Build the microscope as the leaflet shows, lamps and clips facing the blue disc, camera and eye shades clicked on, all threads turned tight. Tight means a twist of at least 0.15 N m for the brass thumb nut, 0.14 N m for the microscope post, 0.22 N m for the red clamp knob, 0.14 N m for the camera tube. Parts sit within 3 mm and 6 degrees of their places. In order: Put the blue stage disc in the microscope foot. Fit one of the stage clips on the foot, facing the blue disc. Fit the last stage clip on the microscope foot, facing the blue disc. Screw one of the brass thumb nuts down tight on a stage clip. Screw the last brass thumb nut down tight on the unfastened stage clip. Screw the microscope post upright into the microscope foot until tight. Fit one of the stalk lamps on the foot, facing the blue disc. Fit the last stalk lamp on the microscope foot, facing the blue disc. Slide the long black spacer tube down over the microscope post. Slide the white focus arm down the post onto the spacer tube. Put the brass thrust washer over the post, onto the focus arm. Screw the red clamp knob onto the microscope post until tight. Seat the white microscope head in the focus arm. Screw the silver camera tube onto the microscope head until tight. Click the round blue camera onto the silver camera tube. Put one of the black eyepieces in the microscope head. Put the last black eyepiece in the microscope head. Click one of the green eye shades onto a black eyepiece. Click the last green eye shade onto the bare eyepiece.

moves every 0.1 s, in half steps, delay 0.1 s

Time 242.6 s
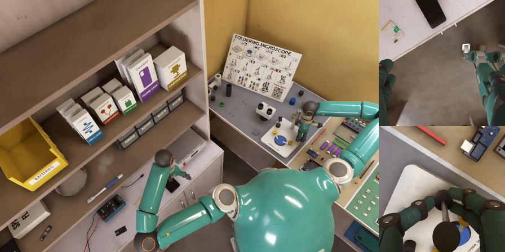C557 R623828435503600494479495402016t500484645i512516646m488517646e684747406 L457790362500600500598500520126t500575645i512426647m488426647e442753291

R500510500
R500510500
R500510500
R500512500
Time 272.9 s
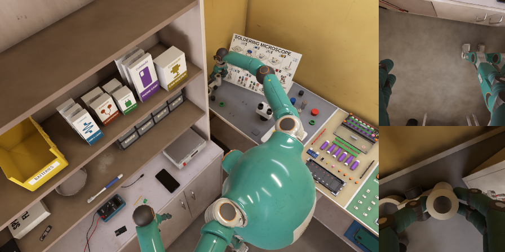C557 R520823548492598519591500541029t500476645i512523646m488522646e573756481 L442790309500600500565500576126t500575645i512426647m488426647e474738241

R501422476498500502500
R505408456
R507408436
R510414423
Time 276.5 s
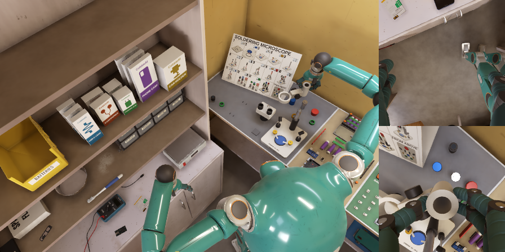C557 R631785484502598521600500491029t500476645i512523646m488522646e679732416 L460790346500600500594500534126t500575645i512426647m488426647e454738271

R491458473500486500500
R484434458500476502500
R482422446500466502500
R478424439500462502500
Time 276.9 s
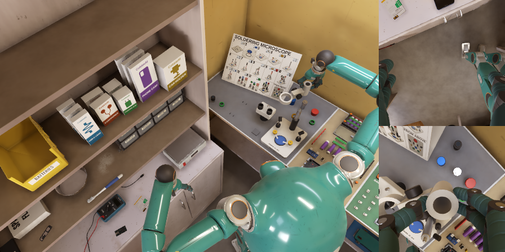C557 R629775478499598521600500504029t500476645i512523646m488522646e680730414 L460790346500600500594500534126t500575645i512426647m488426647e454738271

R477436437500462502500
R477456437500464500500
R479478437500470500500
R477502435498474502500
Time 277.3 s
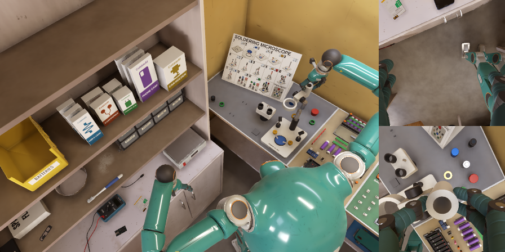C557 R624763464494598521595499531029t500476645i512523646m488522646e684726409 L460790346500600500594500534126t500575645i512426647m488426647e453738271

R477518435498476502500
R483528452498482502500
R491528475
R495518491
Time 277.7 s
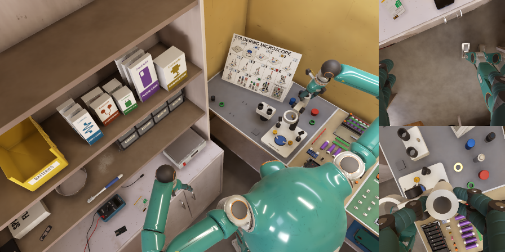C557 R619768453490598519589500546029t500476645i512523646m488522646e687727405 L460790346500600500594500534126t500575645i512426647m488426647e453738271

R498506498500500500500
hold
hold
R500496500498498502500
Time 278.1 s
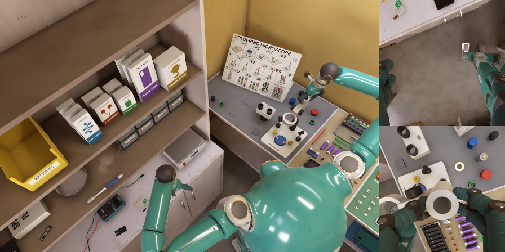C557 R619770452491598519589500546029t500476645i512523646m488522646e688727405 L460790346500600500594500534126t500575645i512426647m488426647e453738271

R500498502492496501500
R500500504486496498500
R500504502
R500506500
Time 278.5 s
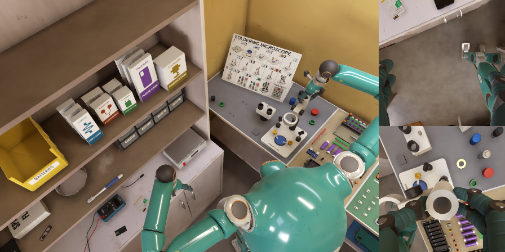C557 R619770453491599513588502548029t500476645i512523646m488522646e687727407 L460790346500600500594500534126t500575645i512426647m488426647e454738271

R500508498e500496498
R500508500e500496498
R500506500e500498498
R500508500
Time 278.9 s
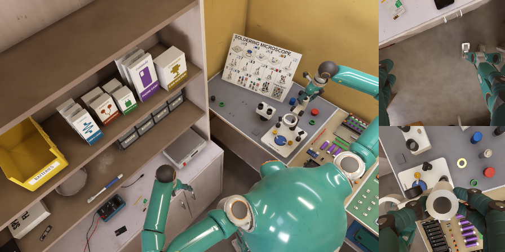C557 R619772452491599513588502548029t500476645i512523646m488522646e686727407 L460790346500600500594500534126t500575645i512426647m488426647e454738271

R500506500
R500508498
R500508498
R500508500
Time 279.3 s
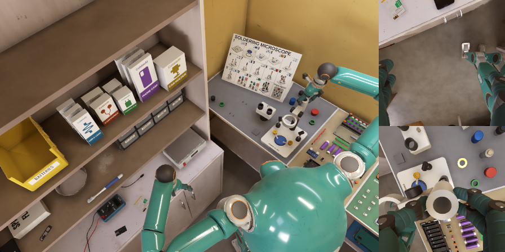C557 R619774452491599513588502548029t500476645i512523646m488522646e687728406 L460790346500600500594500534126t500575645i512426647m488426647e453738271

R500508500
R500506500
R500506498
R500508498
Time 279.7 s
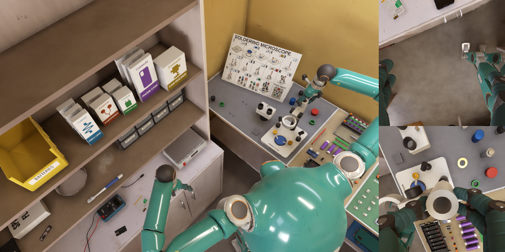C557 R619776453491599513588502548029t500476645i512523646m488522646e687728406 L460790346500600500594500534126t500575645i512426647m488426647e453738271

R500508500
R500506500
R500506500
R500508500
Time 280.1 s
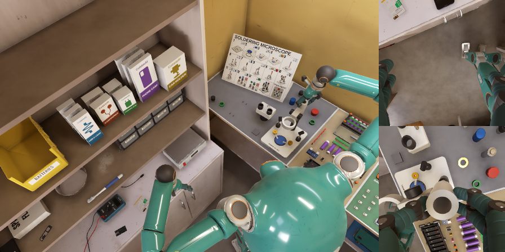C557 R619779452491599513588502548029t500476645i512523646m488522646e687729406 L460790346500600500594500534126t500575645i512426647m488426647e453738271

R500506500
R500506500
hold
hold
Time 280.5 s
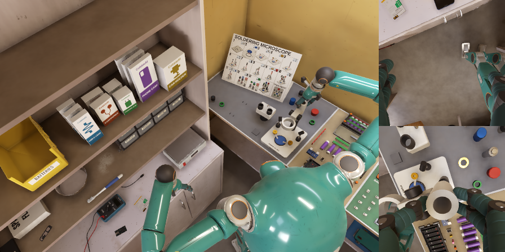C557 R619780452491599513588502548029t500476645i512523646m488522646e687729407 L460790346500600500594500534126t500575645i512426647m488426647e453738271

hold
R502514498t500530487i500476491m500476491
R502530498t500525490i500480493m500480493
R500542500t500521492i500482494m500483494
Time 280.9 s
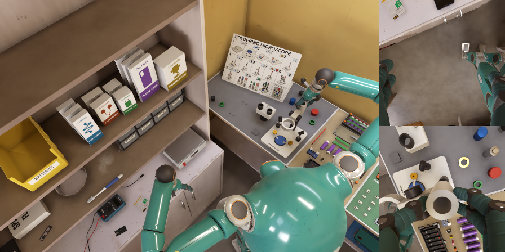C557 R619783452491599513588502548029t500476645i512523646m488522646e688729406 L460790346500600500594500534126t500575645i512426647m488426647e453738271

R500546500t500519493i500484495m500484495
R502548500t500518494i500486496m500486496
R502544500t500517494i500487496m500487496
R502532498t500516495i500488497m500488497
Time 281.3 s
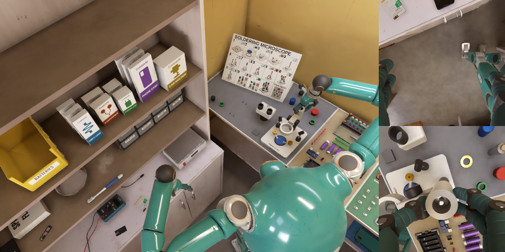C557 R619793452491599513588502548030t500475646i512522646m488522646e688732407 L460790346500600500594500534126t500575645i512426647m488426647e453738271

R502520498m500489497
R502512498t500515495i500489497
R502508500
Ri500490497m500490497
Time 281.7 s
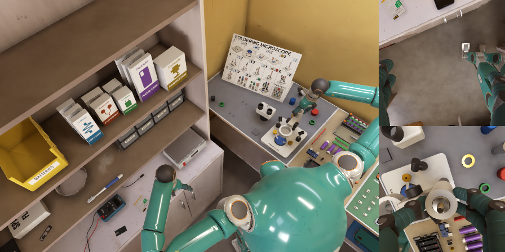C557 R619798452491599513588502548031t500474646i512522646m488522646e688734408 L460790346500600500594500534126t500575645i512426647m488426647e453738271

R502500498t500515495
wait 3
R502502500
R502506500
R500508498
R500510498
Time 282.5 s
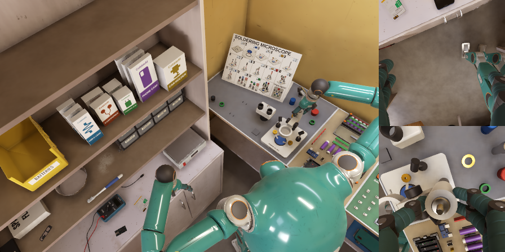C557 R619798453491599513588502548031t500474646i512522646m488522646e688734408 L460790346500600500594500534126t500575645i512426647m488426647e453738271

R500498500
hold
hold
hold
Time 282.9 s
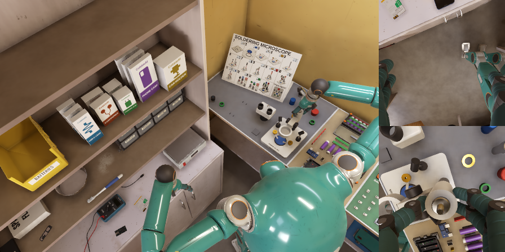C557 R619798453491599512588502548031t500474646i512522646m488522646e688734408 L460790346500600500594500534126t500575645i512426647m488426647e453738271

hold
hold
R502500500498498500500
hold
R500500500500498500500
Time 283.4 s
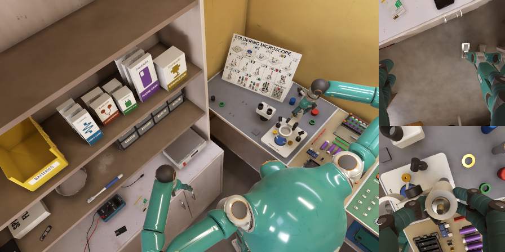C557 R619798452491599512588502548031t500474646i512522646m488522646e688734408 L460790346500600500594500534126t500575645i512426647m488426647e453738271

hold
hold
R500498500
hold
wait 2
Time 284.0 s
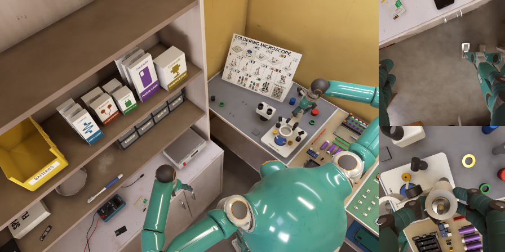C557 R619798452491599512587502549031t500474646i512522646m488522646e688734408 L460790346500600500594500534126t500575645i512426647m488426647e453738271

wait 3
Ri500491498
R500500500t500510497i500494499m500493498
R502502500t500503499i500498499m500498499
Rt500499500i500501500m500501500
Rt500498500i500502500m500502500
Rt500497500i500503500m500504500
Rt500496500i500505500m500506500
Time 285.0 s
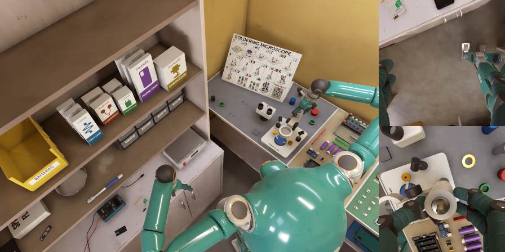C557 R619798452491599512587502549035t500472646i512524646m488523646e688734408 L460790346500600500594500534126t500575645i512426647m488426647e453738271

Rt500496500i500505500m500506500
Rt500498500i500504500
hold
Rt500501500
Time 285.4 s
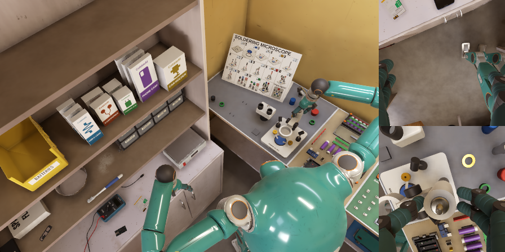C557 R619798452491599512587502549044t500468646i512529646m488530646e688734408 L460790346500600500594500534126t500575645i512426647m488426647e453738271

Ri500501500
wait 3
R500496500
R500486500
R500472500
R498458500
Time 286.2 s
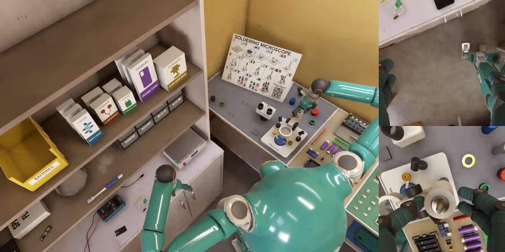C557 R619797452491599512587502549044t500469646i512530646m488530646e688734408 L460790346500600500594500534126t500575645i512426647m488426647e453738271

R498450500
R500458500
R500470500
R500484500
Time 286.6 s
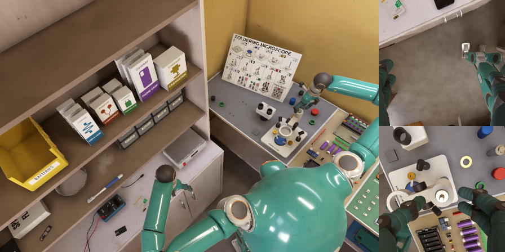C557 R619788452491599512587502549044t500469646i512530646m488530646e688732407 L460790346500600500594500534126t500575645i512426647m488426647e453738271

R500494500
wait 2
Rt500499500m500501500
Rt500492502i500508502m500508502
Rt500478504i500522504m500522504
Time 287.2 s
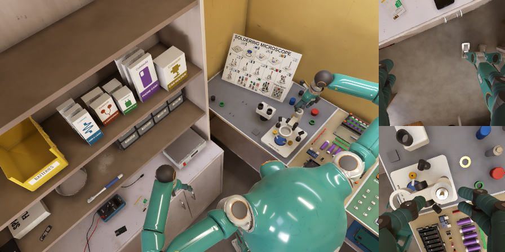C557 R619786452491599512587502549045t500468646i512530646m488531647e688731407 L460790346500600500594500534126t500575645i512426647m488426647e453738271

Rt500467502i500533502m500535502
Rt500469499i500531499m500534498
Rt500476496i500524496m500523496
hold
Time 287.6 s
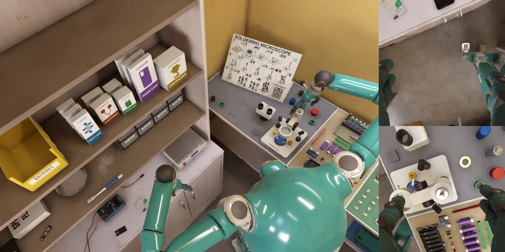C557 R619786452491599512587502549115t500434648i512565649m488567649e688731407 L460790346500600500594500534126t500575645i512426647m488426647e453738271

hold
Rt500498499
R500498500t500505500i500495500m500496500
R500490500t500512500i500488500m500489500
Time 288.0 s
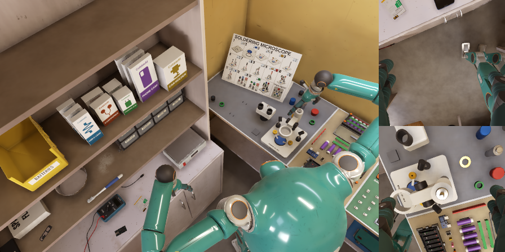C557 R619786452491599512587502549126t500425646i512574647m488573647e688731407 L460790346500600500594500534126t500575645i512426647m488426647e453738271

R502480502i500488500m500489500
R505472513500496500500t500509499i500489499m500490499
R509470525500490498500t500507499i500489499m500490499
R516472540498480498500t500506500i500489500m500489500
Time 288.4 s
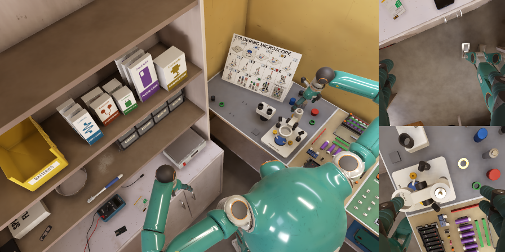C557 R620781454491599512586502551103t500439646i512558647m488559647e688731407 L460790346500600500594500534126t500575645i512426647m488426647e453738271

R519474550496472498500t500506500i500488500m500488500
R522480555496470496500t500507500i500487495m500488498
R520488553498468496500t500508500i500488492m500488494
R519500548498468496500t500508500i500486485m500487487
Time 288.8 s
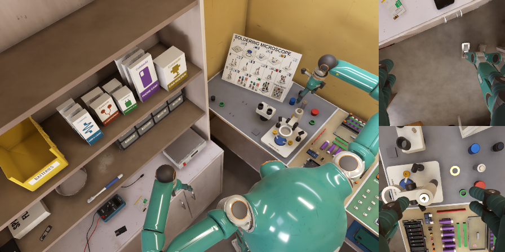C557 R624776465491599507574502567080t500447646i512542644m488545645e684731411 L460790346500600500594500534126t500575645i512426647m488426647e453738271

R516512542498470496500t500508498i500490488m500488486
R514528534498470496500t500509494i500497493m500496493
R511542527499468494500t500509491i500498498m500497496e486508515
R508554521499464494500t500511487m500498498
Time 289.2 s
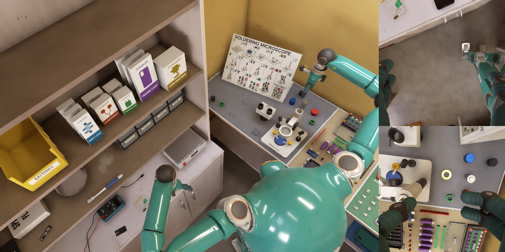C557 R628780473493600503557501582057t500458642i512531631m488532633e680733415 L460790346500600500594500534126t500575645i512426647m488426647e453738271

R504562515499458494500t500510494m500500499
R503570508501458494500t500504502i500496499m500497499
R502576504501458494500t500498501i500499500m500499500
R500578500501462494500t500500495
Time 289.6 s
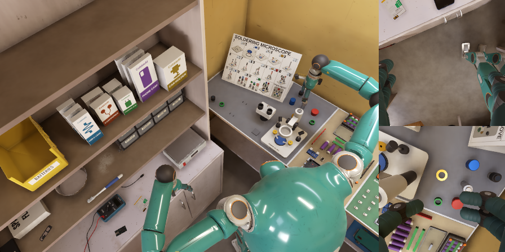C557 R629794476497600501529500596045t500467636i512529631m488530631e678737418 L460790346500600500594500534126t500575645i512426647m488426647e454739271

R500580498501468494500t500502493i500501500
R500580498500482496500t500501498i500499499m500498499
R500578500t500503500i500496499m500496499
R500574500t500499500i500500499m500499500
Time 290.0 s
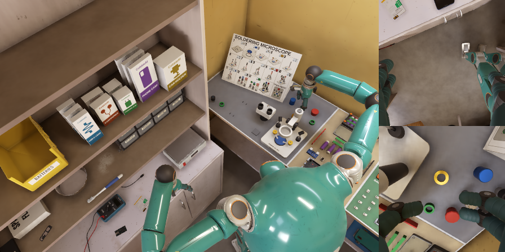C557 R629811476501600500510500600044t500468631i512528630m488529630e677743420 L460790346500600500594500534126t500575645i512426647m488426647e454739271

R502570500t500503498i500499500m500498500
R502560500t500500499i500503501m500503501e495518506
R500548500e496512504
R500534500m500502500
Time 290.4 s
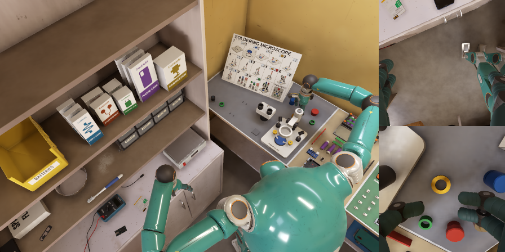C557 R629825476501600500510500599042t500469630i512528630m488528631e676749422 L460790346500600500594500534126t500575645i512426647m488426647e454739271

R500524500
R500512500
hold
R500500500
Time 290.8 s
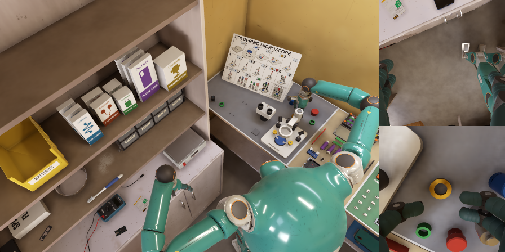C557 R629830476501600500510500599043t500469630i512530631m488529631e676751422 L460790346500600500594500534126t500575645i512426647m488426647e453738271

hold
R498504498
R496514498500500502500
R496528498
R496540498
R496546498
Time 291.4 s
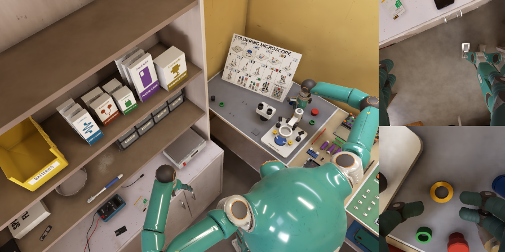C557 R628833475500600500510500599043t500469630i512530631m488529631e676752422 L460790346500600500594500534126t500575645i512426647m488426647e453738271

R498540498
R500528500
R500514500
hold
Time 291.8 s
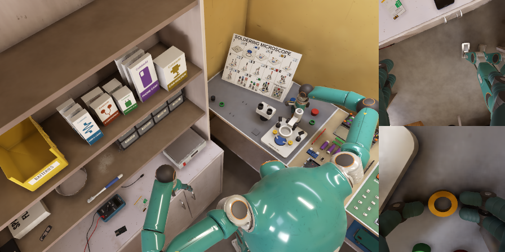C557 R628841475500600500510500599043t500469630i512530631m488529630e674756423 L460790346500600500594500534126t500575645i512426647m488426647e453738271

hold
Rt500507499i500495500m500496500
Rt500506500
Rm500495500
Rt500503500i500495500m500495500
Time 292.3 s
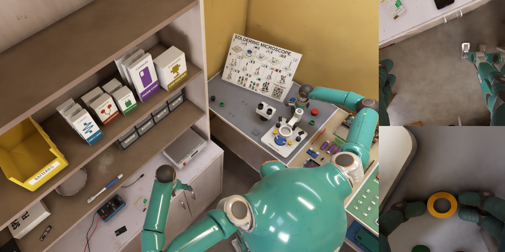C557 R628841476500600501510499599037t500473629i512527630m488527630e674756423 L460790346500600500594500534126t500575645i512426647m488426647e453738271

Ri500495500
R500502498i500500501m500496500
Rt500498500i500500501m500500501
Rt500500499i500498499m500499500
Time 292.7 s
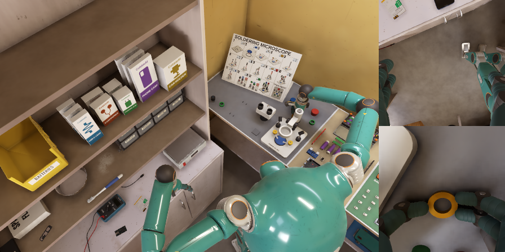C557 R628841475500600500510500599032t500475629i512524630m488523630e674756423 L460790346500600500594500534126t500575645i512426647m488426647e453738271

Rt500502498i500497499m500498499
Rt500503499
Rt500504499i500497499m500497499
Rm500497500
Ri500496500
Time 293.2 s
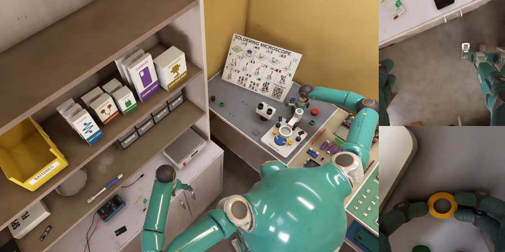C557 R628841475500600500510500599030t500475629i512523630m488523630e674756423 L460790346500600500594500534126t500575645i512426647m488426647e453738271

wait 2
R500480500
R500456502
R500426504
R500406502
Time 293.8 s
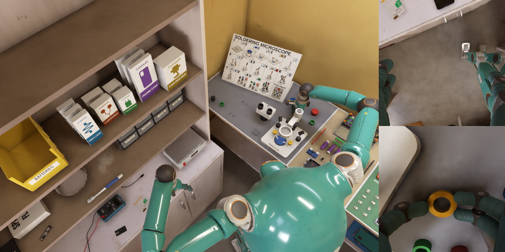C557 R628837475500600500510500599030t500475629i512522631m488522630e675754423 L460790346500600500594500534126t500575645i512426647m488426647e453738271

R498390502
R500386502
R500382502
R500386500
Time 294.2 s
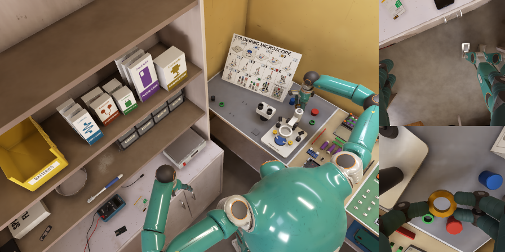C557 R628814476500600501510499599030t500475629i512522631m488522630e677745421 L460790346500600500594500534126t500575645i512426647m488426647e454738271

R498388496e497456492
R493396489t500504499i500496498m500497499
R490414477
R486438464
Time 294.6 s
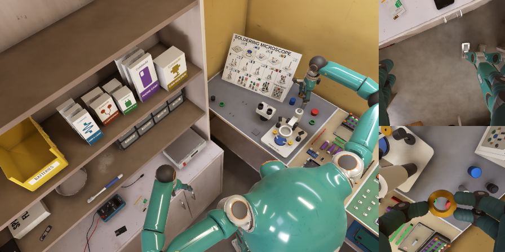C557 R627790474500600501510499599030t500475629i512522631m488522630e677736419 L460790346500600500594500534126t500575645i512426647m488426647e453738271

R479464449
R473488437498498500500
R470508428
R469520430
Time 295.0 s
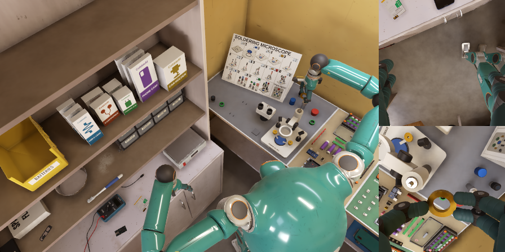C557 R623781464500600500510500600030t500475630i512522630m488522630e679733416 L460790346500600500594500534126t500575645i512426647m488426647e453738271

R479528451
R489528475
R497518492
hold
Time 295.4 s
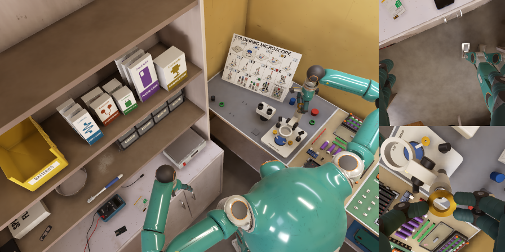C557 R618786453500600500510500600030t500475630i512522630m488522630e681734414 L460790346500600500594500534126t500575645i512426647m488426647e453738271

R500500500
hold
hold
R502502500
R504504498
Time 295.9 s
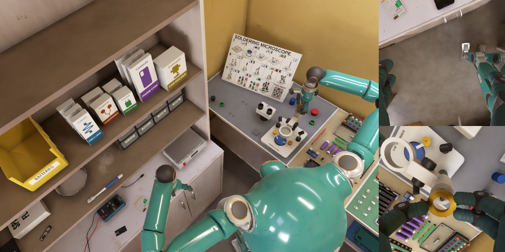C557 R618787453500600500510500600030t500475630i512522630m488522630e681734414 L460790346500600500594500534126t500575645i512426647m488426647e453738271

R504506498
R502508500
R500510500
R498510500
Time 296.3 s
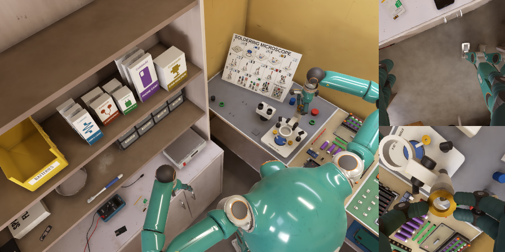C557 R619789453500600500510500600030t500475630i512522630m488522630e682734414 L460790346500600500594500534126t500575645i512426647m488426647e453738271

R500508500
R500508500
R500510500
R500510500
